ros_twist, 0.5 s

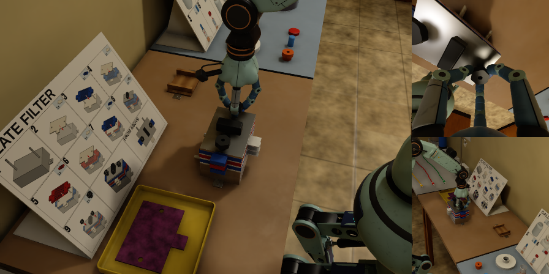R 385 13 129, 0 0 -100, 27 -96 0, 29, tips 0 -22 146, 19 10 146, -20 10 146. Camera 176 647 707, 29 -63 -72, -91 -42 0

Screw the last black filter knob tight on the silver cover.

twist: {linear: {x: 0.000, y: -0.001, z: -0.002}, angular: {x: 0.01, y: -0.02, z: -2.07}}
gripper: {position: 0.014}
thumb: {thumb_x: 0.000, thumb_y: 0.000, thumb_z: 0.000}
index: {index_x: 0.000, index_y: 0.000, index_z: 0.000}
middle: {middle_x: 0.000, middle_y: 0.000, middle_z: 0.000}
